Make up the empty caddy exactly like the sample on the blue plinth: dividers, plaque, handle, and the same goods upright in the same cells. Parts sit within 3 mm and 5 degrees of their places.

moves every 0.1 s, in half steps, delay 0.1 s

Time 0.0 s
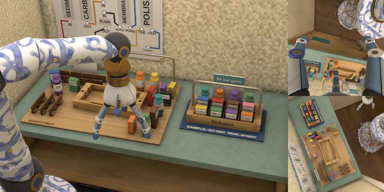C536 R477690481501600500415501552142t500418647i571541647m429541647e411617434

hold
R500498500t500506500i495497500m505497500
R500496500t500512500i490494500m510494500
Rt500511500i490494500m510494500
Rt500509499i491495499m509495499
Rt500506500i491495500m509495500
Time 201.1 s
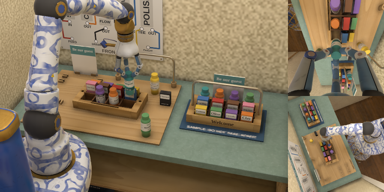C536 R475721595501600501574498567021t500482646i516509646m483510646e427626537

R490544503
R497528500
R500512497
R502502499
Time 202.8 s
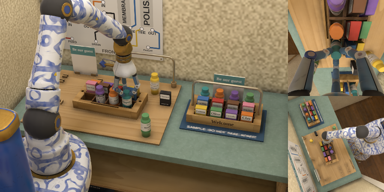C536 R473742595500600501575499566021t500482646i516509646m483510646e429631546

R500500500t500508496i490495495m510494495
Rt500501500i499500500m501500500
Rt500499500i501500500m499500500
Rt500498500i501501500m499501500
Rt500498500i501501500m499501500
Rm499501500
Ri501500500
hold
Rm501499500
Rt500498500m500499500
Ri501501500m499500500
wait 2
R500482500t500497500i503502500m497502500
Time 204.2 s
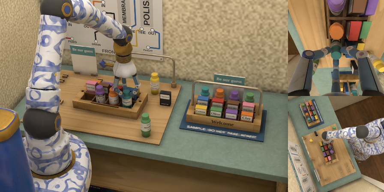C536 R473742595500600501575499566030t500477647i520511647m480511646e429631546

R502462496
R513448474t500497500
R527444450500498500500
R541460426500496500500
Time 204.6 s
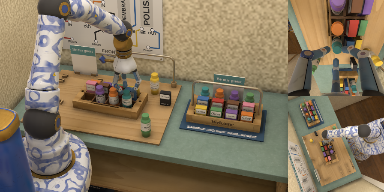C536 R474734593500600502575499566036t500474647i522513647m478513646e428628542

R548482413498496501500
R548496410
R548504410497496500500
R543514419
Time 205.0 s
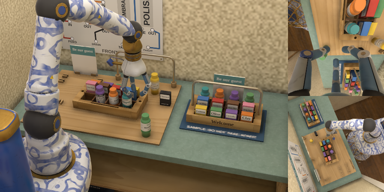C536 R484729575500600502573499568037t500473647i523513647m477513646e430624531

R535522436
R521526460500498500500
R511524481
R502514493499500498500
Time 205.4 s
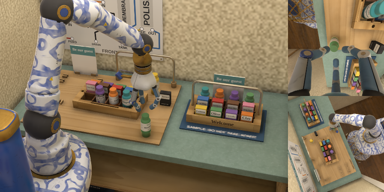C536 R492734561500600501572499570037t500473647i523513647m477513646e434624528

hold
hold
hold
hold
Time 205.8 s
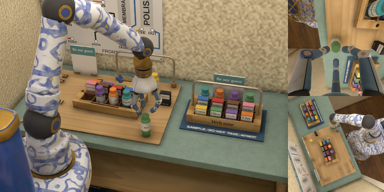C536 R492735560500600501572499570037t500473647i523513647m477513646e435624529

R500510500
R500520500
R500528500
R499530498
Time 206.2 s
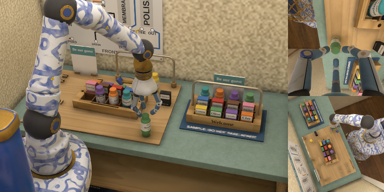C536 R492739560500600501572499570037t500473647i523513647m477513646e435625530

R499526498
R500518500
R500508500500500500500
hold
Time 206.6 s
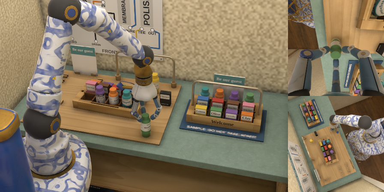C536 R492744560500600501572499570037t500473647i523513647m477513646e438626533

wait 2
Rt500505500i496497500m504498500
hold
Rt500505500i496497500m504498500
Rt500505500i495498500m504498500
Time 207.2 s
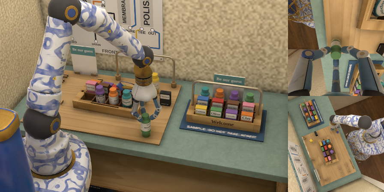C536 R492744560500600501572499570030t500477647i520511647m480512646e438627533

Rt500505500i495498500m504498500
Rt500501500i495498500m499500500
Rt500506497i493496496m507495496
Rt500512494i486491491m515491492
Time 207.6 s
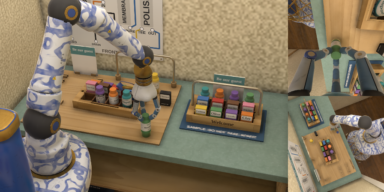C536 R492744560500600501572499570025t500480647i517510647m482511647e438626533

hold
Ri488492493
hold
hold
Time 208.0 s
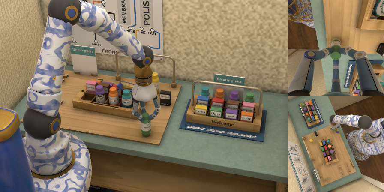C536 R492744560500600501572499570022t500481646i516509646m483510646e438627533

R500482500
R492466499
R461462496500498500500
R430466492t500512495i487491493m515492493
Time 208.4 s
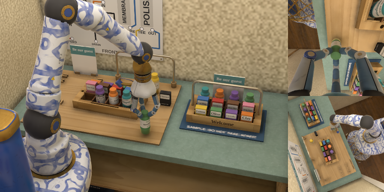C536 R490739559500600501572499570022t500481646i516509646m483510646e436625531

R412472489500496500500t500513493i485490491m517490491
R404478490498496501500t500515493i483489490m518489490
R401484492498494501500t500516492i482489489m519489489
R399486499500494503500
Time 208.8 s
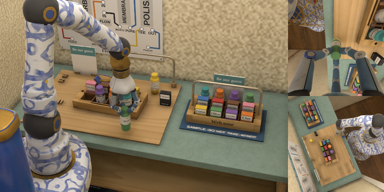C536 R470733557501600501569499572022t500481646i516509646m483510646e425619518

R403486514500492503500
R408486533498488501500
R422486553498484501500
R434486571500482503500
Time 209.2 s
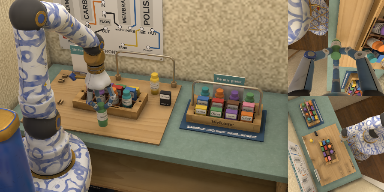C536 R450730562501600500563499577021t500481646i516509646m483510646e419617506

R447486584500480503500
R459488592501478502500
R470490596501480502500
R477492598501480502500
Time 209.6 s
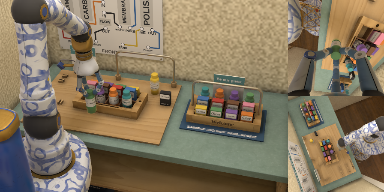C536 R439728581501600500551500586021t500481646i516509646m483510646e418618516

R478494597501480502500
R480498590501480502500
R483504581503482500500
R484510569503486500500
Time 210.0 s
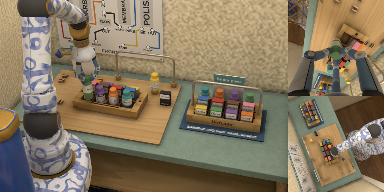C536 R434726601500600500537500593021t500481646i516509646m483510646e417623532

R490516544503490500500
R495518519
R499512506
hold
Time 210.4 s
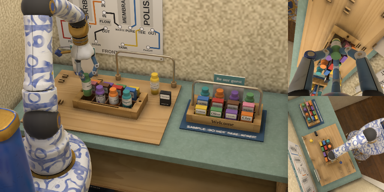C536 R432730609500600501532499595021t500481646i516509646m483510646e417626540

hold
Rm518488489
hold
hold
R500512500497500500500
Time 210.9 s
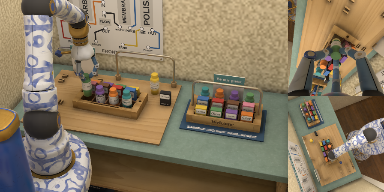C536 R432730609500600501532499595021t500481646i516509646m483510646e417627541

R498528501e492510519
R498540501
R499542498
R500536497
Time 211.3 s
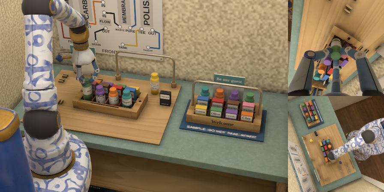C536 R432737610500600500532500595021t500481646i516509646m483510646e416629544

R502526499
R500512500
R500502500
hold
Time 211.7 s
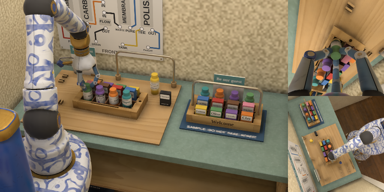C536 R432742610500600500532500595021t500481646i516509646m483510646e417630547

hold
Rt500508496i491494495m510494495
Rt500501500i499500500m501500500
Rt500499500i501500500m499500500
Rt500499500i501501500m499501500
Rt500498500i501501500m499501500
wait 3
Rm500499500
hold
hold
R500484500
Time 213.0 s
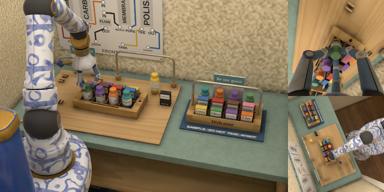C536 R432742610500600500532500595027t500478647i518511646m481511646e417630547

R499466506
R495454529502498499500
R491452556504498499500i501500500
R486458578509498498500t500499500i502501500m499501500
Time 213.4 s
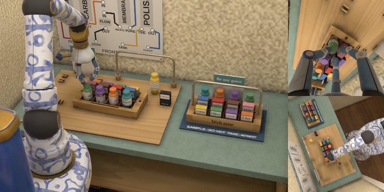C536 R431734614501600501531499595027t500478647i518511646m481511646e416629545

R483468591509498498500
R484474595509498498500
R483476596510498497500
R483476596510496497500
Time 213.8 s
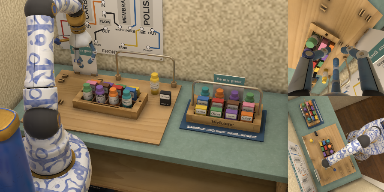C536 R428726634502600507530493595030t500477647i520512646m480512646e415635553

R483478596512496498500
R483482596512498498500
R483486591510498497500
R485492584510498497500
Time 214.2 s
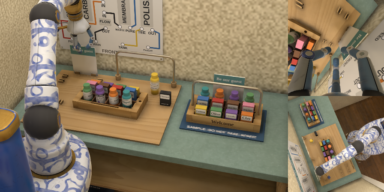C536 R424721655504599513528486595030t500477647i520512646m480512646e414647565

R487498573509498498500
R492506550507498499500
R496514527
R499510511504500499500
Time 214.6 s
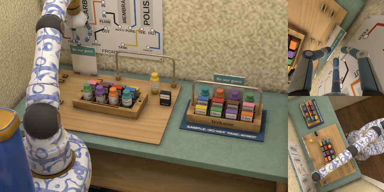C536 R422722669505598518526482595030t500477647i520512646m480512646e414662576

hold
hold
hold
hold
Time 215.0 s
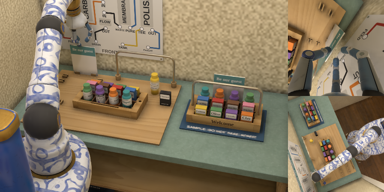C536 R422723670505598519526480594030t500477647i520512646m480512646e414664577

R503514500t500501500i499499500m501500500
R506532501t500505498i494496498m506497498
R504544502t500502500i499499500m501499500
R502550499t500503499i496498499m503498499
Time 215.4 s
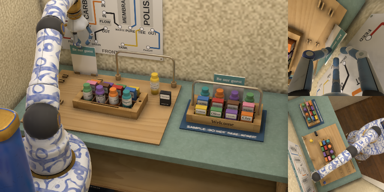C536 R423727670505598519526480594024t500480646i517510646m483510645e414664577

R500552497501500502500t500507497i491495496m508495496
R500550500t500501500i499500500m500499500
R500542500t500497502i503502502m497501502
R500530500
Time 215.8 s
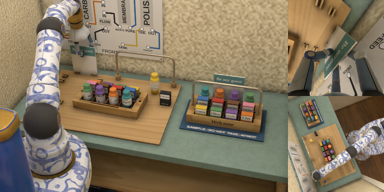C536 R423739670505598519527480594016t500483645i513508644m486508644e414665577

R499514498500500500500
hold
R500500500
hold
Rt500503500i498498500m502499500
Rt500506500i496497500m504498500
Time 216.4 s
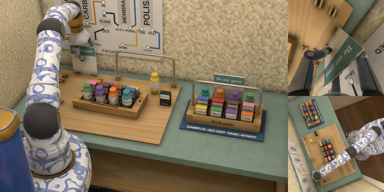C536 R422742670505598519527480594024t500480647i517510647m482510646e414666578

Ri496497500m504498500
Rt500506500i495498500m504498500
Rt500505500i495498500m504498500
Rt500506500i495498500m504498500
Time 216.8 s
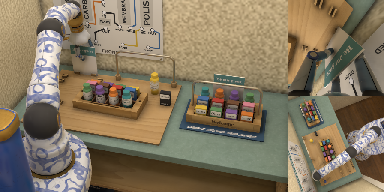C536 R422742670505598519527480594014t500486647i513507647m486508647e414666578

Rt500502500i495497500m504498500
Rt500500499i495496499m505497500
Ri494496499m505497500
Ri495496499m505496499
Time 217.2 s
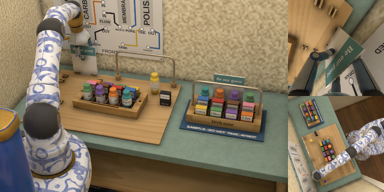C536 R422742670505598519527480594006t500488648i508506648m490506647e414666578

Rt500505498i495496497m505496497
Rt500515493i484490488m516491489
Rt500522487i475485478m525486479
Rt500524485i473483475m527484476
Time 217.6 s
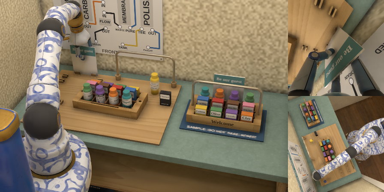C536 R422742670505598519527480594001t500488647i505504647m493504647e414666578

Ri473483476
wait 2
R500480500
R500456500
R502430496500504500500
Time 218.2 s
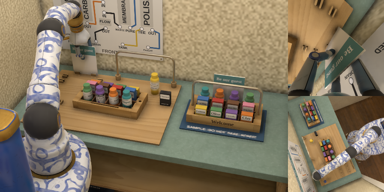C536 R422740670505598519527480594000t500490646i504504646m494504646e414666578

R502412490498510501500i474484477m526485478
R502412483498520504500
R503426475499530506500
R503446469499534506500
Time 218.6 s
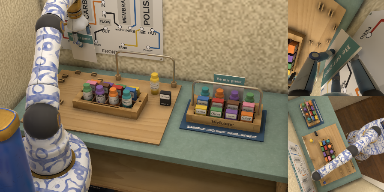C536 R423723668505598519535481592000t500490646i504504646m494503646e414660575

R504462466499536506500
R504476466498536504500
R505484465498536504500
R504492466499536506500
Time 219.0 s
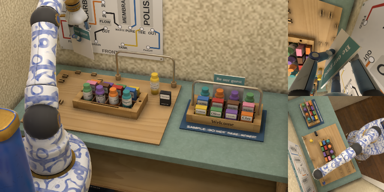C536 R424714660505598517559483579000t500490646i504504646m494503646e413651569

R504494466499536506500
R505496468498536504500
R504498466498536504500
R504500466498536504500
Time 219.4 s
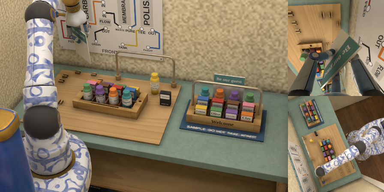C536 R424713653506599515579486560000t500490646i504504646m494503646e411644563

R505500465498536504500
R504498466498536504500
R505498468500536503500
R505498468500536503500
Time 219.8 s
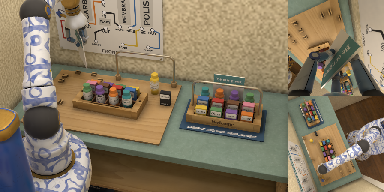C536 R425713645506599513593490535000t500490646i504504646m494503646e409639558

R504498466500536503500
R505500468500536503500
R505498468500536503500
R505498468498536504500
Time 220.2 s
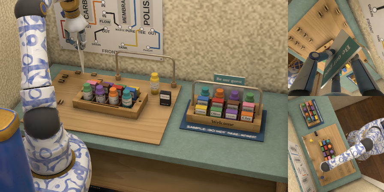C536 R426713638507599512599492508000t500490646i504504646m494503646e407635553

R504498466498536504500
R505500468500536503500
R505500468500536503500e486488480
R505498468500536503500
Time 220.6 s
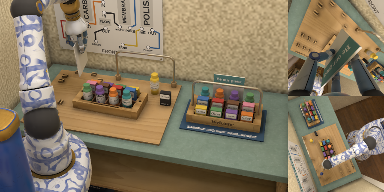C536 R427713631507599509598495480000t500490646i504504646m494503646e406632548

R505498468498536501500
R505500468498536501500
R506498469500536500500
R508498468500536500500
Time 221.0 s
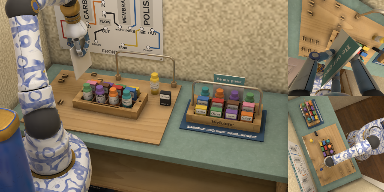C536 R428713624507599507589497454000t500490646i504504646m494503646e404629544

R506500467500536503500
R508500468498536501500
R506498469500536500500
R507498471500536500500
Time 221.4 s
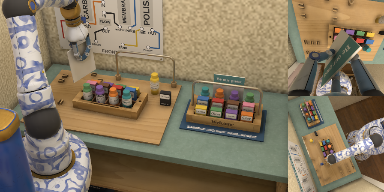C536 R430713616508600505572498431000t500490646i504504646m494503646e403626539

R509500470500536500500
R509500470500536500500
R509498470500536500500
R509498470500536500500
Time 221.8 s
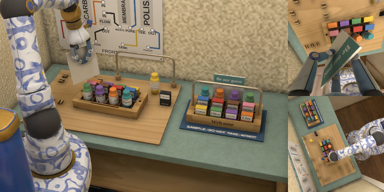C536 R432713610509600504550499414000t500490646i504504646m494503646e403624534

R510500471500536500500
R511500473500536500500
R511498473500536500500
R514498473500536500500
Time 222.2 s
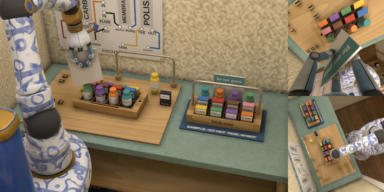C536 R434713603509600502524500403000t500490646i504504646m494503646e404622530

R520500477500536500500
R526500481499536498500
R534502485499536498500
R539514491502536499500
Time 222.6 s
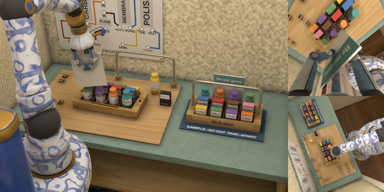C536 R439713598509600499496500400000t500490646i504504646m494503646e405622528

R545530495502534499500
R536550497500526497500
R523562497500516497500
R510552497502508499500e485518533
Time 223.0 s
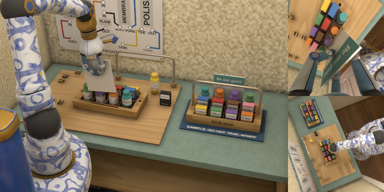C536 R447720596509600497471500404000t500490646i504504646m494503646e404624534

R504532499e480516523
R500516500
hold
hold
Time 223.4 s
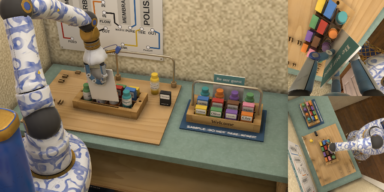C536 R448729596510599497468501405000t500490646i504504646m494503646e401627540

hold
hold
R500502500
R499506498497498500500
R499508498496498501500
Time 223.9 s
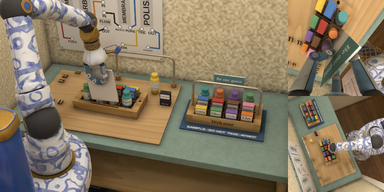C536 R448729596510599497468500405000t500490646i504504646m494503646e401627540

R499510498494498502500
R499510498
R500508500
R503504497
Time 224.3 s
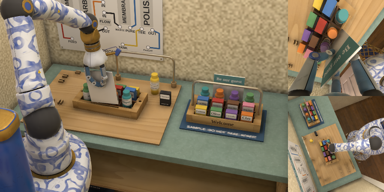C536 R448731596509599494470497405000t500490646i504504646m494503646e401629542

R503502495
R503500495
R503500495
R505500493
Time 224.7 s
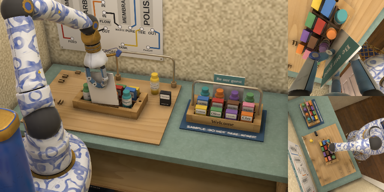C536 R449732595509599494470497405000t500490646i504504646m494503646e401629542

R505500493
R503502495
R503502495
R503500495
